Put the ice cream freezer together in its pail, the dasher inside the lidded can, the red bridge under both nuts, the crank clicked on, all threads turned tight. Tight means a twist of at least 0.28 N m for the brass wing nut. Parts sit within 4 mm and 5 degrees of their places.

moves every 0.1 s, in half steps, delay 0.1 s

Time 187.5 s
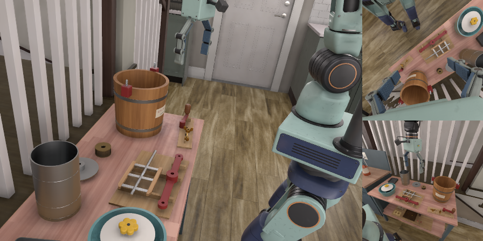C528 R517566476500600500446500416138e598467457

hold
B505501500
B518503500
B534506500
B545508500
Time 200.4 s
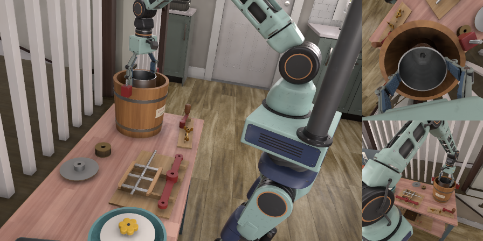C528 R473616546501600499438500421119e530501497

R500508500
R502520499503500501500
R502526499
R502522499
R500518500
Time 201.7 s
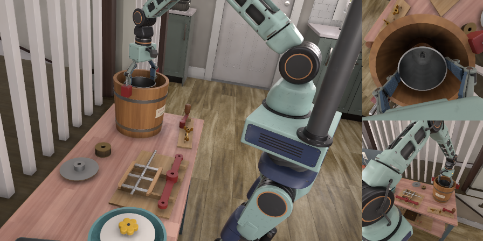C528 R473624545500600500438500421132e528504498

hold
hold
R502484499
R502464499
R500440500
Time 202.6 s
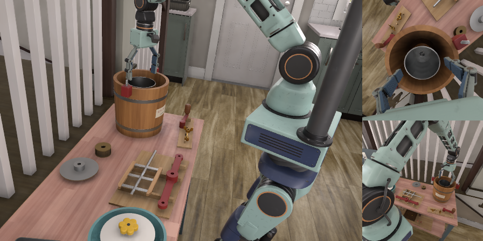C528 R473604543499600497433497426113e536494494

R531462401472548499460
R535500385474546498460
R536526382477540496460
R536540382477536495473
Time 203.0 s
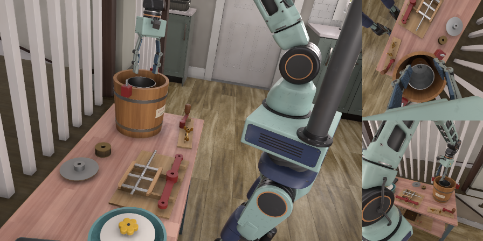C528 R480598523495598480413486453056e543485488

R535546385477534495500
R535552392477534492500
R532560396476536490500e490504490
R529578407474538489500
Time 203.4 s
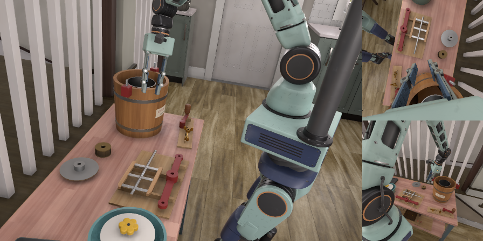C528 R488609498493594466403485480037e545483484

R524594423473538488500
R518606445474536487500
R511616462474534487500
R505610479481526490500
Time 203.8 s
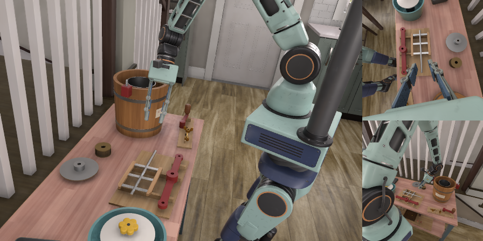C528 R493630483490587451401494510037e534495493

R501598493487518493500
R500568500494508497500
R501542502
R498520501
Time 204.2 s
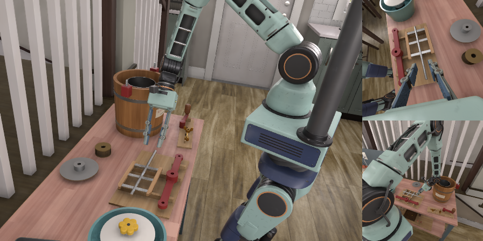C528 R493648481489583445402501521037e526508501

R500506500
hold
hold
hold
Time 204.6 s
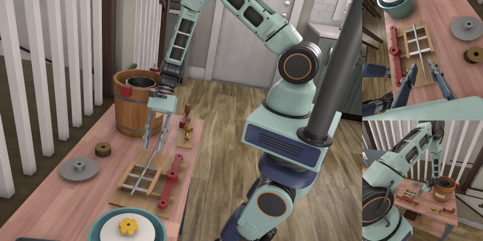C528 R493650481488583445402500521037e526509502

R502512499500502500500
R504526498
R505538497
R502542499
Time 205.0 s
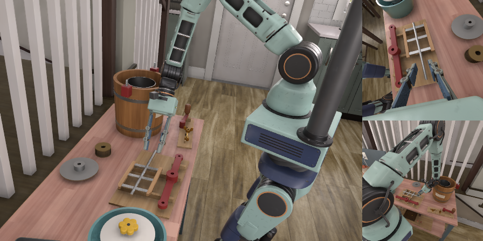C528 R494653481488583445402500522037e525513504

R502534499
R501522502
R499510503
R500504500
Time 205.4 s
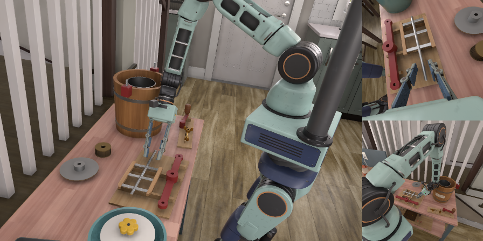C528 R494660481488583445402500522037e523517506

hold
R500498500501500502472
hold
R500500500
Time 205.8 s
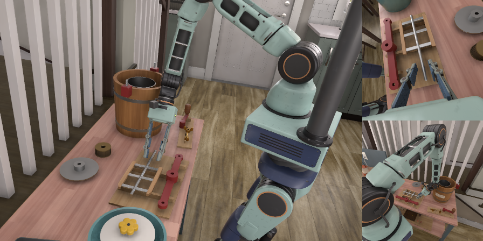C528 R494660481487583445402500522034e524517506

hold
hold
hold
hold
R500500500500500500497
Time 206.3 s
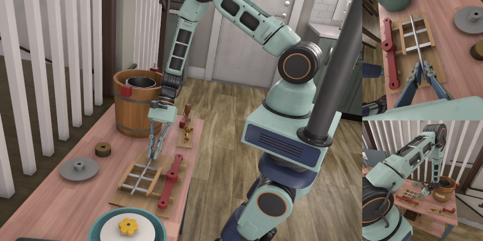C528 R494660481487583445402500522010e524517506

R500500500500500500505
hold
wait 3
R500482496505500497500
R498460492510500497500
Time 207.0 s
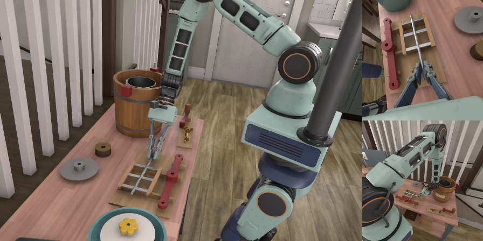C528 R494660481487583446402500522009e524515505

R497426481518500495500e514416422
R495400471524500494500e530394388
R492388456530500493500e545388364
R490392444529500491500e555404358
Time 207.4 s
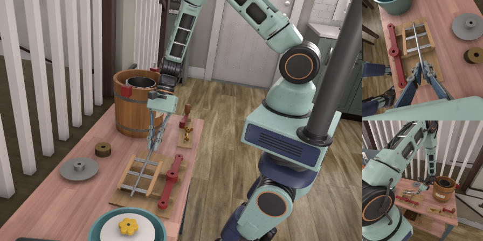C528 R493642476490591460403499522010e530494483

R485398431529500491500
R483406418529500491500
R480420409530500493500
R476430401530500493500
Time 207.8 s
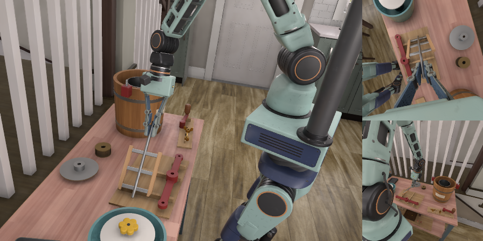C528 R490621461495598481403500523010e544481454

R475444395530500493500
R475448395530500493500
R482428421522500495500
R488402466511500499490
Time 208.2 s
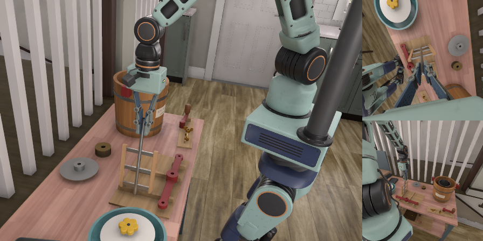C528 R485609439501600503402500522010e552481435

R492402532502494499500
R493420583500484500500
R491434609502474499500
R490436612503466501500
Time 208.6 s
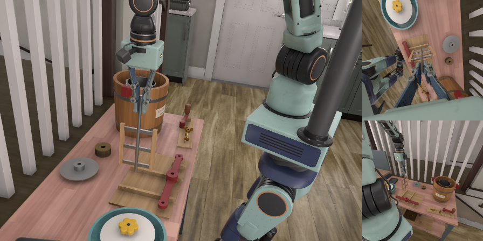C528 R483590448501600506401500514009e559475444

R489436610504462500500
R491436609504460500500
R490436608505462502500
R489434610505462502500
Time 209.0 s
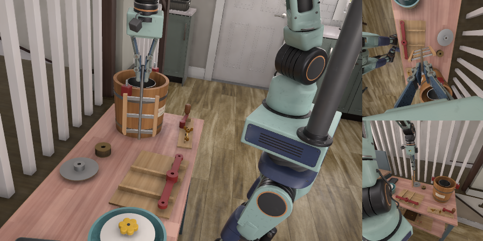C528 R480576472499600509401500485009e562472454

R490434608505462502500
R489434610504460503500
R490436608504460503500e495502523
R490436608504462503500
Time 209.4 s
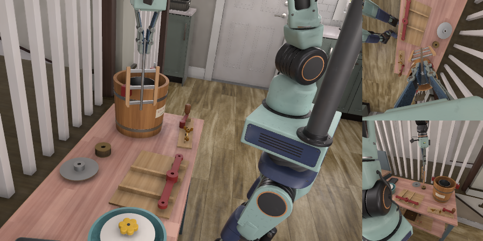C528 R478562496495599510409500458009e562471460

R488436607506462503500
R490436608506462503500
R489438610505458504500
R489448610505456504500
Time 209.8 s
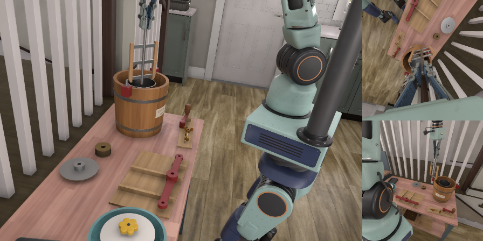C528 R476548519490599511425500434009e558473468

R488480611506446506500
R488518604507438508500
R493556575506450506500
R496578539504466503500
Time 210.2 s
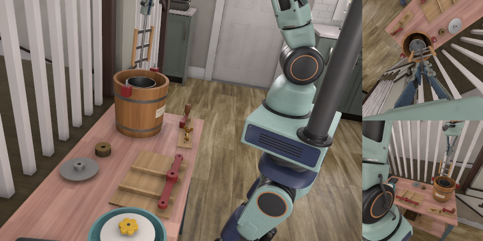C528 R473547542482598508457499410009e552477479

R496570509503482501500
R499546498
R502522499
R502506499
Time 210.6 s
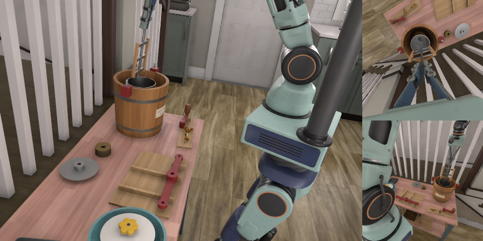C528 R473560545480598507468500405009e550478480

hold
hold
hold
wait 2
R498506501496502493500
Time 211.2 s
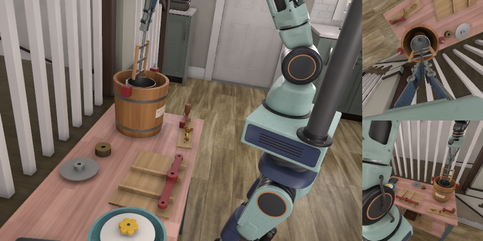C528 R473561545480598507468500405009e550478480

R495516503495504487500
R493530504496504489500
R498538501
R502556499
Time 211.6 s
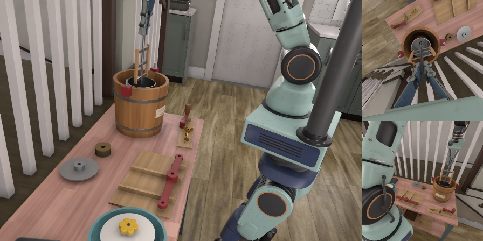C528 R472567546488599504465500406009e544483483

R502582499
R497608499e469524506
R499618498e462530509
R499606498e466530512
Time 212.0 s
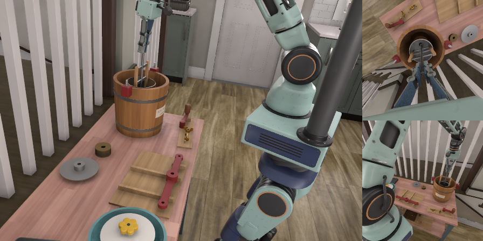C528 R472589546487599504466500406009e539487484

R502590499
R502566499
R502542499
R505526497
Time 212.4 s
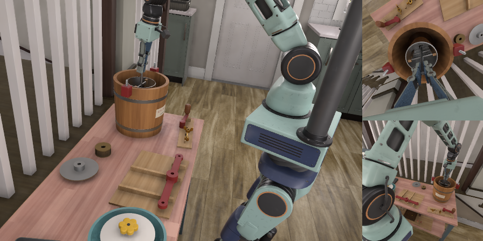C528 R472604545487599505466500406009e534492486

R508516498502500504500
R513506495502500508500
R517500493502500508500
R511498496500500504500
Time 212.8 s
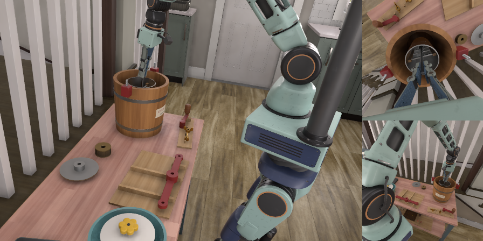C528 R475607545483598507466500406009e537489486

R504498498
hold
hold
hold
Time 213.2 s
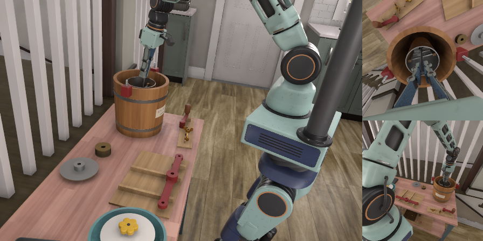C528 R475607544482598506465500406009e538489486

hold
R502498499
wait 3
R501500497500500500527
hold
hold
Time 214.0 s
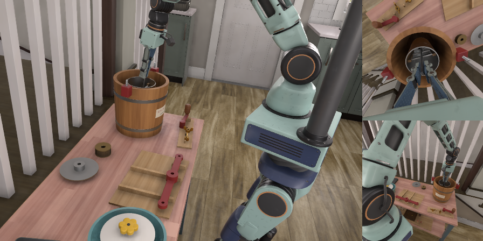C528 R476607544482598506465500406022e538488486

hold
hold
hold
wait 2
R500482500
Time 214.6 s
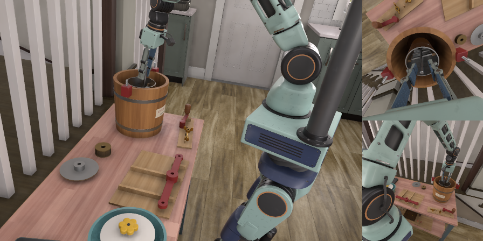C528 R476607544482598506465500406036e538489486

R500464500
R500444500
R499434498
R495430487499498498500
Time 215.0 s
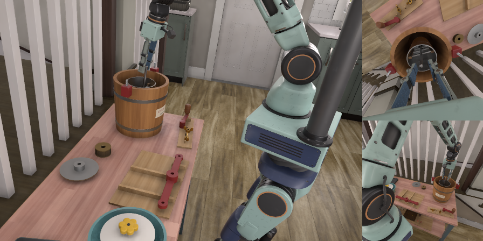C528 R475596544482598506465500406036e542485484

R486436469498498496524
R467462436498498496500
R452492408500498496500e486500453
R446514393499496494500e475508450
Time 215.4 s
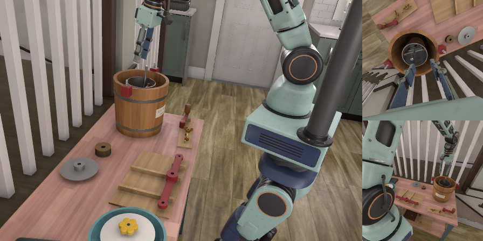C528 R469587531484599505467500406060e543483477

R446522393
R448528396498498496500
R448528396498498496500
R444528394499496494500
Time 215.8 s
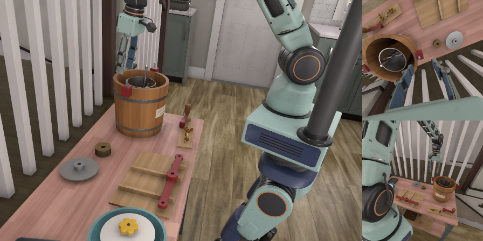C528 R458593508488599504469500405060e537486467

R445528395
R447528394498496496500
R448530396498496496500
R447534399497498495500e461546457
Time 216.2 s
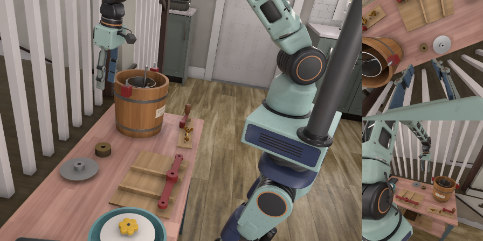C528 R446599486492600504471501404060e529493459

R450544400497498495500e458554457
R456560410498496496500
R459578420498496496500
R468594440497496495500
